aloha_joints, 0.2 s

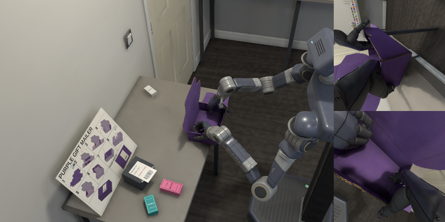R joints 13 46 -51 88 20 -108 36, 490 -88 905, -33 -15 -93, 94 -1 -33, 95, tips 15 -9 124, 20 100 126, 4 102 126, -13 104 121, -29 102 104. L joints 46 34 -67 99 40 -58 -80, 563 109 910, 76 14 -63, -3 98 17, 17, tips 15 -32 123, 21 -67 124, 4 -61 124, -12 -65 122, -28 -67 109. Torso joints 588. Base. Camera 173 1190 2377, 30 -60 -74, -93 -35 -9
[0.796, 0.589, -1.178, 1.726, 0.692, -1.010, -1.399, 0.18, 0.015, -0.032, 0.123, 0.021, -0.067, 0.124, 0.004, -0.061, 0.124, -0.012, -0.065, 0.122, -0.028, -0.067, 0.109, 0.225, 0.809, -0.882, 1.538, 0.348, -1.878, 0.622, 0.99, 0.015, -0.009, 0.124, 0.020, 0.100, 0.126, 0.004, 0.102, 0.126, -0.013, 0.104, 0.121, -0.029, 0.102, 0.104, 0.588, 0.000, 0.000, 0.000]

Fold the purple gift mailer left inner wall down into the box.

[0.814, 0.576, -1.172, 1.722, 0.739, -0.988, -1.424, 0.01, 0.019, -0.063, 0.109, 0.020, -0.053, 0.120, 0.004, -0.055, 0.121, -0.012, -0.063, 0.122, -0.027, -0.064, 0.109, 0.211, 0.816, -0.886, 1.485, 0.370, -1.889, 0.599, 1.00, 0.016, -0.009, 0.124, 0.023, 0.096, 0.127, -0.005, 0.108, 0.124, -0.006, 0.105, 0.120, -0.028, 0.102, 0.104, 0.587, 0.000, 0.000, 0.000]
